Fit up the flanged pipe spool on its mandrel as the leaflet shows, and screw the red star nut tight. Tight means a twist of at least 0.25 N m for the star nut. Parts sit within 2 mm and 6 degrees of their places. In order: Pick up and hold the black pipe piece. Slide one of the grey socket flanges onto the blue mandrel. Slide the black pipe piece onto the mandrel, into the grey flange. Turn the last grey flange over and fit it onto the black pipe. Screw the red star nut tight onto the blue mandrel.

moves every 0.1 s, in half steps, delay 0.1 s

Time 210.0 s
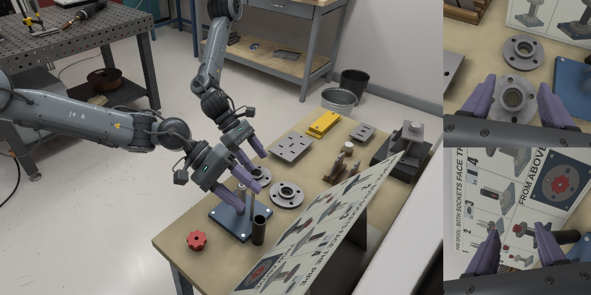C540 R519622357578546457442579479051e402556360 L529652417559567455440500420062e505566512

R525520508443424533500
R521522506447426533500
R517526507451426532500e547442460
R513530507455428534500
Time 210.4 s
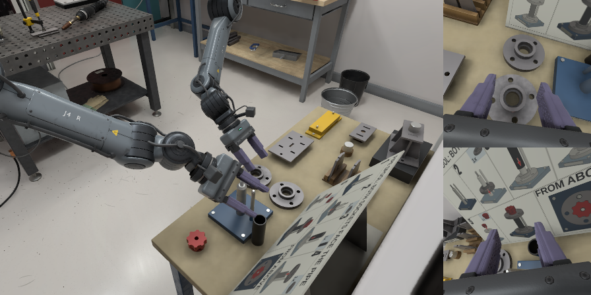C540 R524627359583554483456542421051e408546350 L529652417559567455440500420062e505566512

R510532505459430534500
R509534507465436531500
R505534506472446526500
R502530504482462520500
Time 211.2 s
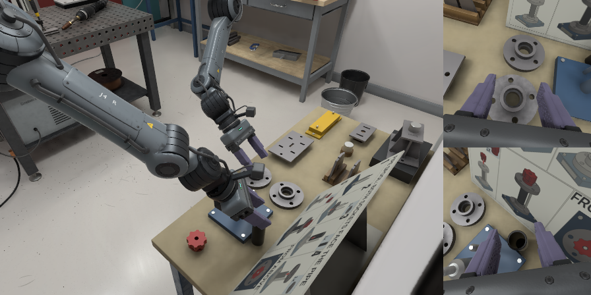C540 R526640361564576509514500401051e428533348 L530652417559567455440500420062e505566512

hold
hold
R500508502 L500510500
R500520504 L500520500
R501528506 L500528500500502500500
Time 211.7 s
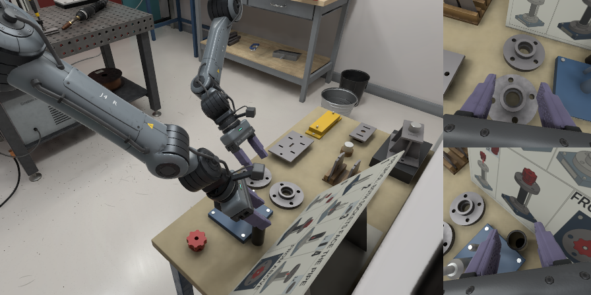C540 R526640361564576509514500401051e429533349 L530653417559567455440500420062e505566512

R501532506498498502500 L500532500
R500532502 L500532498
R500530502500500500500 L500528498
R500522502 L500522500500502500500
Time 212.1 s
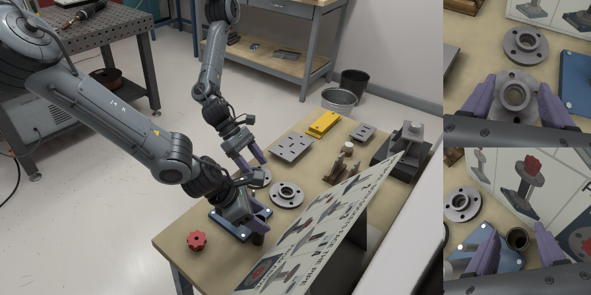C540 R527647362563577509515500401051e431537354 L530659417559567455439500421062e503568509

R500514502 L500514500
R502506500 L500506500
hold
L500500500
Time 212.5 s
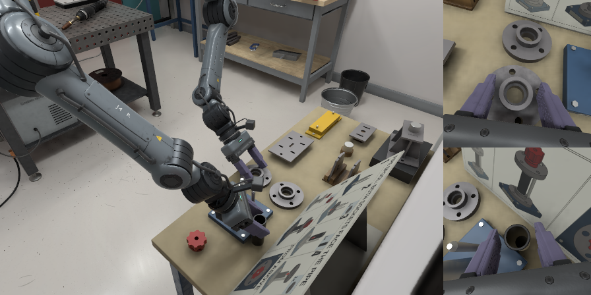C540 R527650362563577509514500401051e432540357 L530663416558567454438500421062e501568507

R500500500500500500460 L500500500500500500460
R500500500500500500460 L500500500500500500460
R500500498500500500460 L500500500500500500460
R500500500500500500460
R500500500500500500467 L500500500500500500460
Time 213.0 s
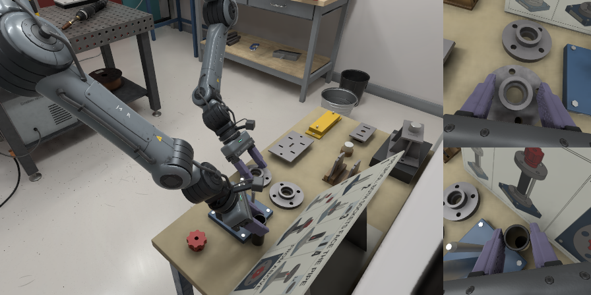C540 R527650362563577509514500401033e432540357 L530663417558567454438500421059e501568507

L500500500500500500460
L500500500500500500490
L500500500500500500490
L500500500500500500490
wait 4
R498488500 L500486500
R496474500 L500470498
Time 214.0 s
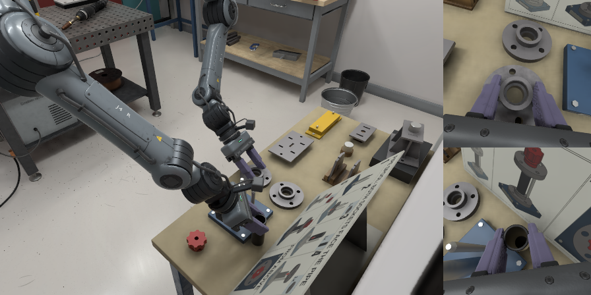C540 R527650362563577509514500401033e432540357 L530663417558567454438500421047e501568507

R492454497500504500500 L499448490500502500500
R480442496500508502500 L496428482498506500500
R461432493500512502500 L492414473498510498500
R445428493500516504500 L489406463500514498500
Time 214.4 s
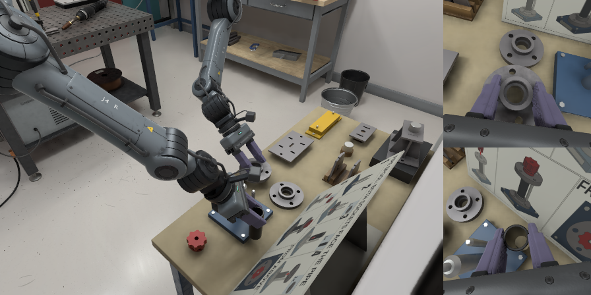C540 R524642362563578507511500401033e427534348 L529653415557568454437500423047e506566512

R433426492500520504500e437446441 L484402453500516500500
R429424492500522504500 L484402449498518500500
R425428492500522504500 L481414441498518498500
R425430490500524504500 L478430434498518498500
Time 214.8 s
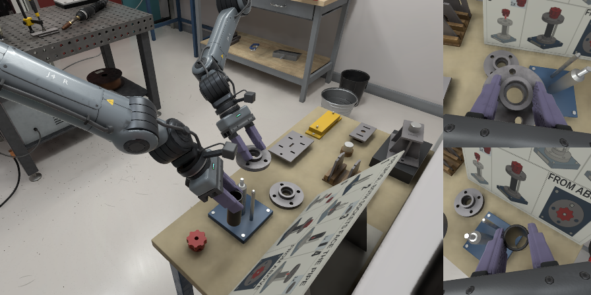C540 R509625360561579497496500400033e413522335 L525632406551568448428500431047e513562514

R427438490500522502500 L471450420498518500500
R435452492500520502500 L471472414498518500500
R445468495500516502500 L471490420498516498500
R461482495500510500500 L476504436498512498500
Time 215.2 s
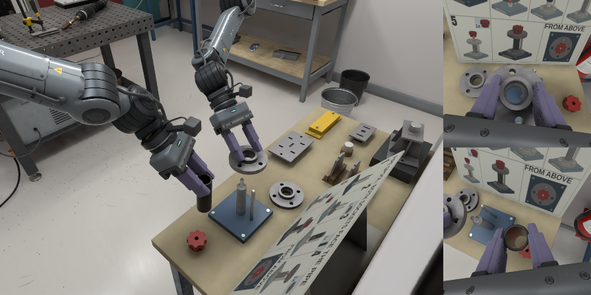C540 R493612359558581488480499402033e398515329 L519622390543568441419500441047e515562506

R482492498 L484516459
R496498498500502500500 L492520479500504500500e482510481
L497518492
L500512500
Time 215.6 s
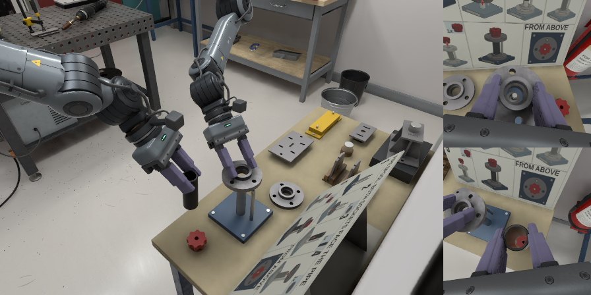C540 R488609358557581485475499403033e393514328 L515625379540568438416500446047e512564498

L500504500
hold
hold
hold
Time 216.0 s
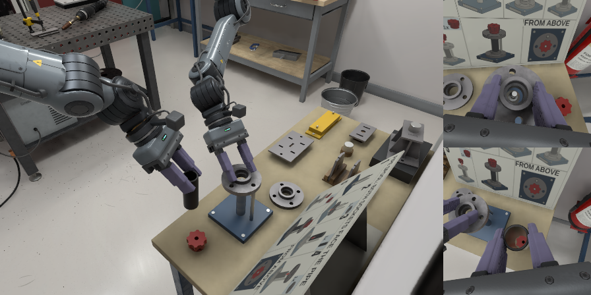C540 R488609358557581485475499403033e393514328 L515627379539568438415500447047e511565497

hold
hold
R500498498 L502496498
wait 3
L502496500498500498500
L502500498
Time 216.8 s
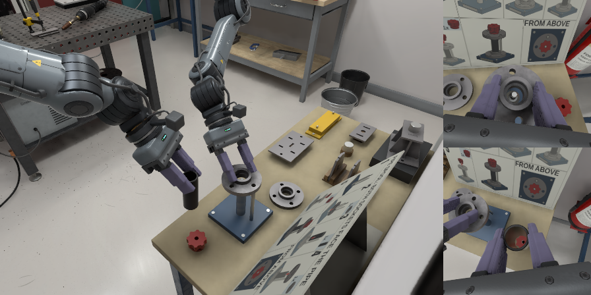C540 R488609358557581485475499403033e393514328 L515627379539568438415500447047e511565497

L504504500498500498500
L502504500
L502506500
L500506500
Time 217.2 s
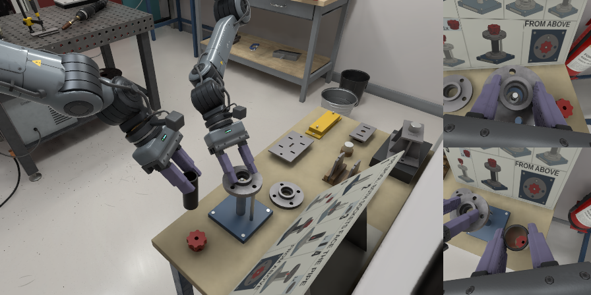C540 R488609358557581485475499403033e393514328 L516629379540567437415500447047e511565497

L498506500
L500506500
L500506500
L502506498
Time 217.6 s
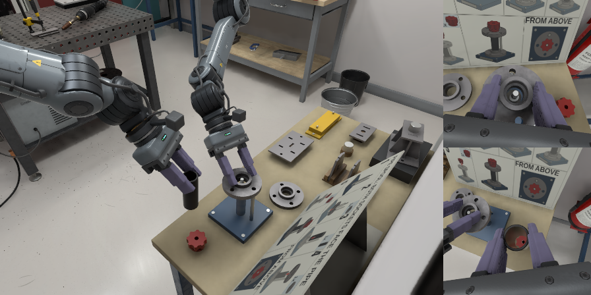C540 R488609358557581485475499403033e393514328 L516631379540567437415500447047e510565496

L502506498
L502504500
R502498498 L502504500
hold
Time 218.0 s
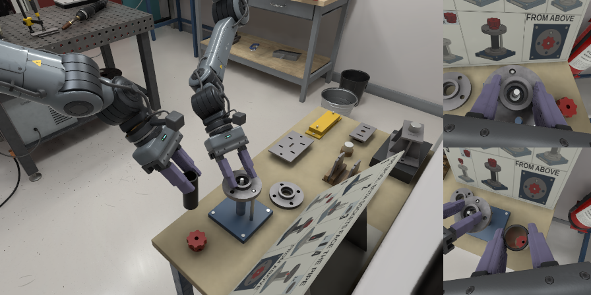C540 R488609358557581485475499403033e393514328 L516633379540567437415500447047e509565496

L500500498
hold
hold
L502506498
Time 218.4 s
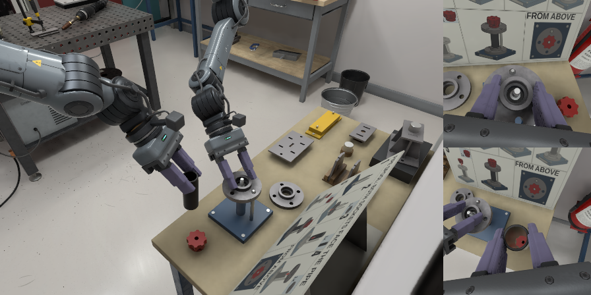C540 R488609358557581485475499403033e393514328 L516634379540567437416500447047e509565495

L502518498
L500532498498500500500
L502542498
L502550498
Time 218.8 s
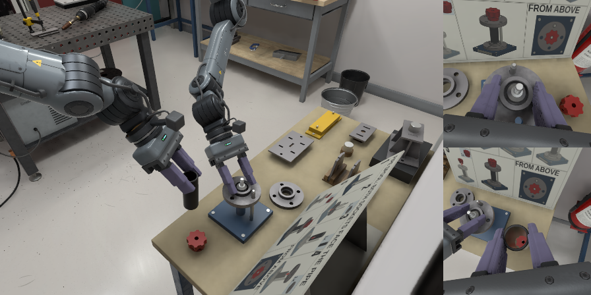C540 R488609358557581485475499403033e393514328 L516640379540567437415500447047e508566494

L500554498
L500552498
L502548498
L502538498
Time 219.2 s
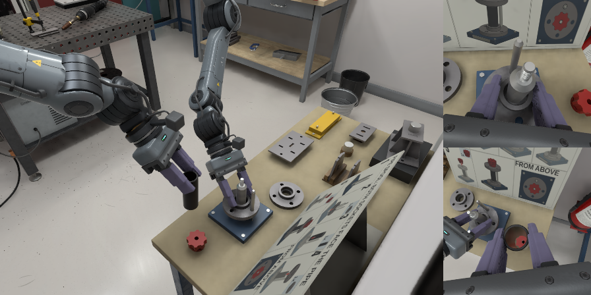C540 R488609358557581485475499403033e393514328 L516652379540566437415500447047e503567489

L502526498
L502514498
L502510498500500500515
hold
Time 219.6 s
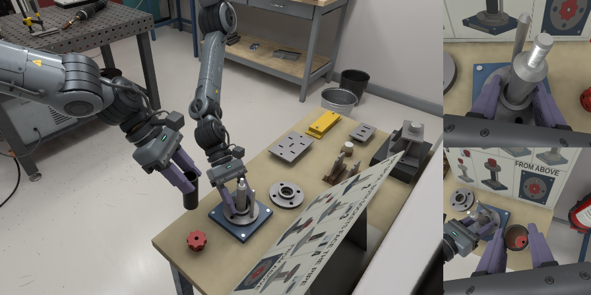C540 R488609358557581485475499403033e393514328 L516659379540567437415500447047e499568485

hold
hold
R502500502 L498502504
R511498511 L491492513
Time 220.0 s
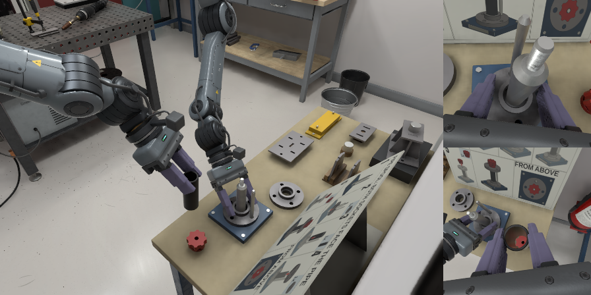C540 R488609358557581485475499403033e393514328 L516658379540566437415500447062e499568484

R526498520500500498500 L486480521
R541498533 L483468536
R554498544500500498500e561514513 L480460544
R565498555500500496500e574518520 L490458551
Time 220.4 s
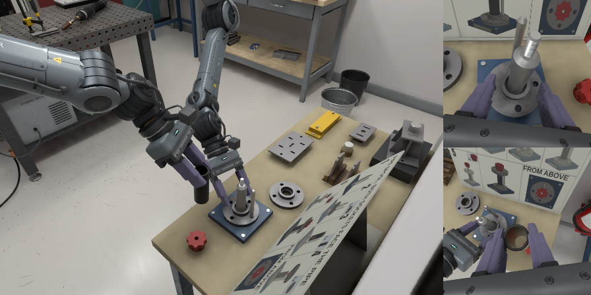C540 R495609363558580485475500403033e398516329 L512653384540567437415500447062e502568491

R571498558498500496500 L505464554498502500500
R569500558500500496500 L533478553498504498500
R563502551500500496500 L558492547498504498500
R547508538 L575502530496504498500
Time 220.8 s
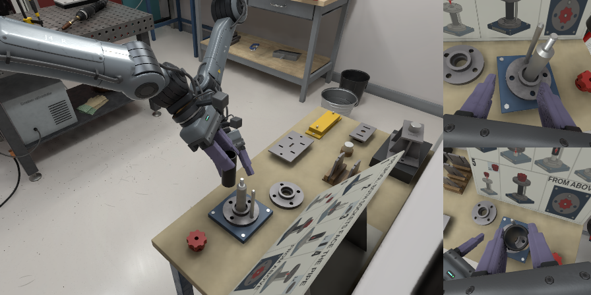C540 R510609376560578484475500403033e415521335 L516647396539566436414500448062e508566505

R532516527500500498500 L582508517496504498500
R519520514 L585514503496506498500
R506520505 L586516493496506498500
R500516500 L577514489496504498500
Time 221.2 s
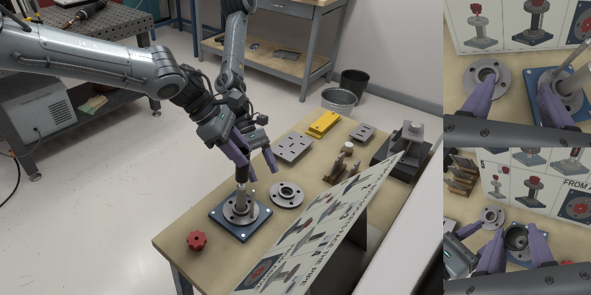C540 R517613381561578484475500403033e423525340 L534649399537563432413500451062e516561509

R498512500 L569512490498504498500
R500506500 L553510491
L538508495498502500500
L518504496
